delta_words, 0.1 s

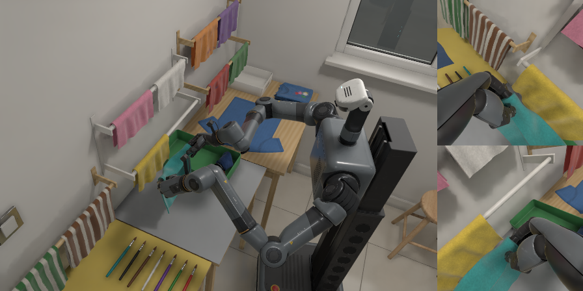R -56 1069 1090, -71 57 -40, -22 37 90, 0, tips 17 45 120, 24 58 124, 6 58 124, -13 54 121. L -129 1064 926, -18 56 81, 81 -38 44, 0, tips 17 -44 120, 24 -57 124, 6 -56 124, -13 -52 121. Base. Camera 1346, 5 68 73, 100 -7 0

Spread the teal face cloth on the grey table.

R left 12 down 34 away 2 tipaway 0t504523488i499483493m500491496r500500500 L left 13 down 34 away 3 tipright 1t504478489i498517492m500507497r500499500 B500500500
